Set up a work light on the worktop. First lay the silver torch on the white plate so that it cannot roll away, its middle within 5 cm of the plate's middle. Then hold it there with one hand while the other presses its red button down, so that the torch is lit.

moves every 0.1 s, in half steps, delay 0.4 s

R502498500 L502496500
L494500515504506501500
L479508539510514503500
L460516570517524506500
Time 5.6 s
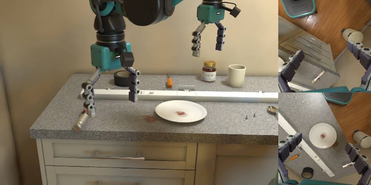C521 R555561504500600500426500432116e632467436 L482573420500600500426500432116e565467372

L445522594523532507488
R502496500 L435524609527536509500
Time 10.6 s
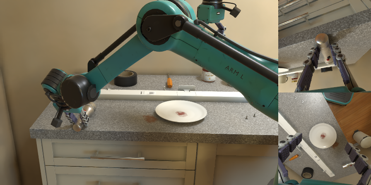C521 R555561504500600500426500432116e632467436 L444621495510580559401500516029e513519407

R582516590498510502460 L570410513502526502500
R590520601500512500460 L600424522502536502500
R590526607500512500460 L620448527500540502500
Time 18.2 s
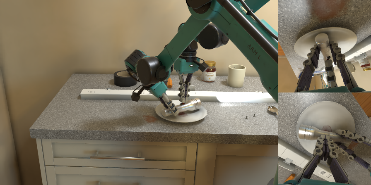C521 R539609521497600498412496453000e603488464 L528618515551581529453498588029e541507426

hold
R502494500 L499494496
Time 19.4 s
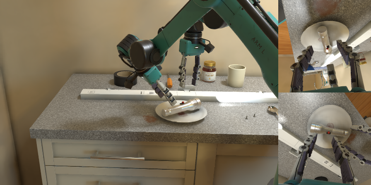C521 R545592524497600498412496454048e611481459 L522602511551581529453498588070e541500420

hold
hold
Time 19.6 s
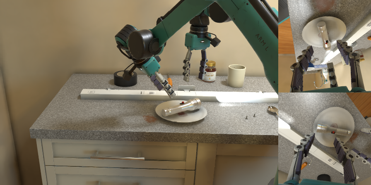C521 R550588527497600499412496454058e615479458 L521595510551581529453498588070e542496417

hold
hold
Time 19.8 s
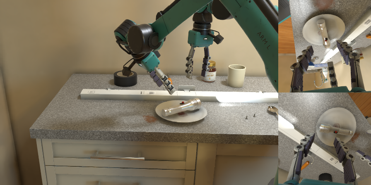C521 R552586528497600498412496453058e617478458 L520592510551581529453498588070e543494416

hold
hold
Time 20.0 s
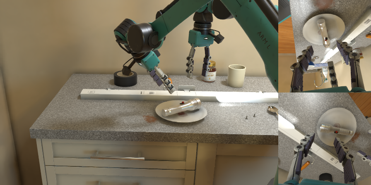C521 R553586528497600498412496454058e617478458 L520592510551581529453498588070e543494416

hold
hold
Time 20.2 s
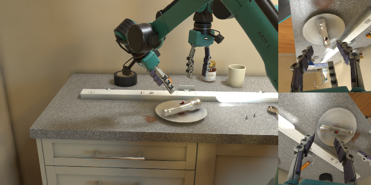C521 R553586528497600498412496454058e617478458 L520592510551581529453498588070e543494416

hold
hold
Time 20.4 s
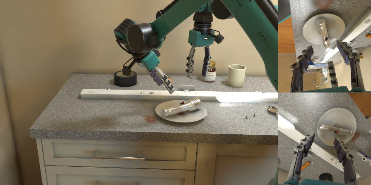C521 R553586528497600498412496454058e617478458 L520592510551581529453498588070e543494416

hold
hold
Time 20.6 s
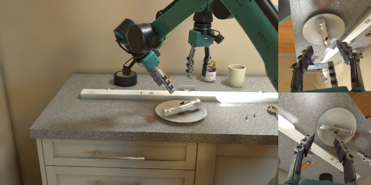C521 R553586528497600498412496454058e617478458 L520592510551581529453498588070e543494416

done
